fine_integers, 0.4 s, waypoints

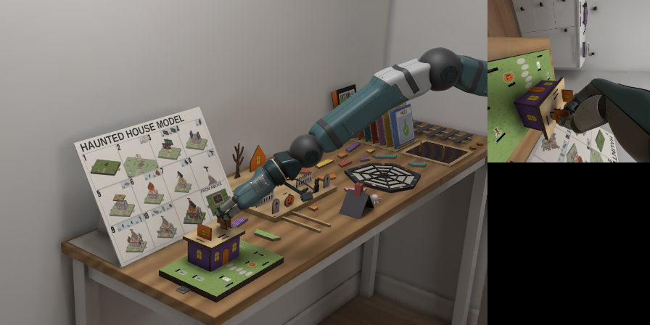R 716 -488 913, 11 -68 -72, 99 10 6, 0, tips 15 39 124, 20 53 126, 5 53 126. Base. Camera 1899 501 1620, -73 -58 -35, -63 77 3
71639,-48765,91346,16835,18094,-6065,0,1466,3868,12441,2038,5336,12553,457,5306,12575,0,0,0

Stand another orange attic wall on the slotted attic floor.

71626,-48761,90573,16865,18164,-6088,0,1502,4863,12128,2083,4741,12354,396,4998,12454,-12,0,1
